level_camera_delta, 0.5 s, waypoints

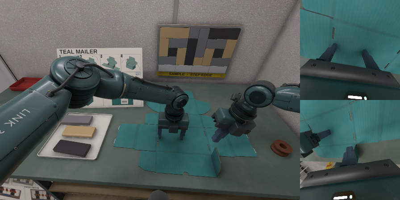R 235 426 309, -26 96 3, 96 26 -6, 0. L 87 499 372, 0 100 1, 100 0 -6, 79. Base. Camera 1384, 0 63 78, 100 0 0

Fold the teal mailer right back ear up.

R566521599500500480500 L500506499500500500501 B500500500
